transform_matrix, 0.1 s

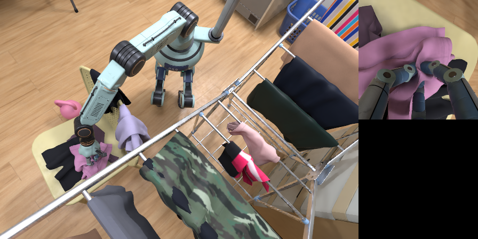R 628 -398 514, 46 -4 -89, 48 -83 28, 3, tips 0 -6 148, 9 7 148, -10 7 148. Camera 745 -54 1552, -34 8 -94, -4 99 10
matrix: 0.751 0.475 0.458 0.628 0.551 -0.834 -0.039 -0.398 0.364 0.281 -0.888 0.514; gripper: 0.003; thumb: 0.000 -0.006 0.148; index: 0.009 0.007 0.148; middle: -0.010 0.007 0.148

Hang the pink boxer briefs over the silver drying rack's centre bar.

matrix: 0.751 0.475 0.458 0.628 0.551 -0.834 -0.038 -0.400 0.364 0.281 -0.888 0.528; gripper: 0.038; thumb: 0.000 0.024 0.127; index: -0.026 -0.015 0.117; middle: 0.024 -0.013 0.118
